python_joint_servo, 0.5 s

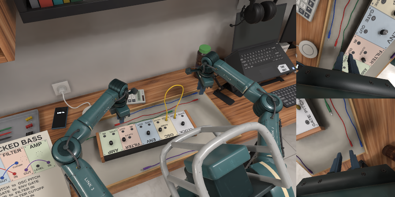R joints 105 38 -92 63 -87 96 -57, 596 -295 137, 11 -2 -99, 98 -13 12, 24. L joints 108 27 -97 76 -79 93 -29, 549 141 127, 8 3 -100, -98 -20 -9, 15. Torso joints 192. Base. Camera -104 229 919, 66 -23 -71, -32 -95 0
right.servo_j([1.826, 0.657, -1.604, 1.102, -1.510, 1.675, -0.996])
right.gripper.move(0.024)
left.servo_j([1.888, 0.463, -1.699, 1.334, -1.380, 1.618, -0.512])
left.gripper.move(0.015)
torso.move(0.192)
base.move(0.000, 0.000, 0.000)

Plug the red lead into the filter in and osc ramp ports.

right.servo_j([1.802, 0.405, -1.769, 0.844, -1.716, 1.716, -1.195])
left.servo_j([1.844, 0.147, -1.857, 0.892, -1.517, 1.788, -0.816])
